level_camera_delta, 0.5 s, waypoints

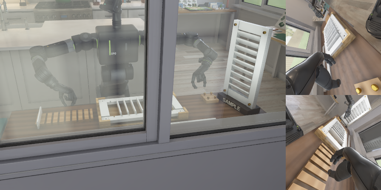R -427 773 1421, 12 98 -18, 97 -8 21, 23, tips 15 28 125, 24 66 125, 7 66 125, -10 40 66, -21 39 60. L 383 747 1639, 16 91 -39, 92 0 39, 53, tips 15 -13 124, 24 -81 126, 6 -81 125, -10 -40 66, -22 -39 59. Base. Camera 1653, 1 45 89, 100 -1 0

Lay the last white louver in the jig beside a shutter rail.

R334513466498499509501t500500500i500499500m500500500r500500500l500500500 L500500500500500500501t500500500i500500500m500500500r500501499l501500500 B500500500
